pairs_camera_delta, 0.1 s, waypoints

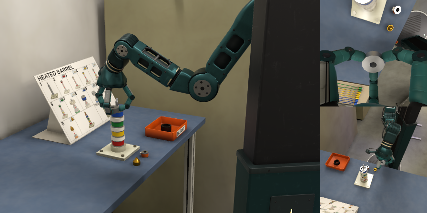R -158 19 1354, -1 95 32, 77 21 -60, 35, tips 0 -26 136, 22 13 136, -22 13 136. Base. Camera 652, 0 -95 -32

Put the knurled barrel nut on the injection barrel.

position x=+1 y=-50 z=+41 rotation rx=-0.2 ry=-1.9 rz=-0.8 grip=-15 thumb thumb_x=+0 thumb_y=+6 thumb_z=-3 index index_x=-8 index_y=-5 index_z=-4 middle middle_x=+9 middle_y=-6 middle_z=-6 | base forward=+0 left=+0 turn_left=+0.0
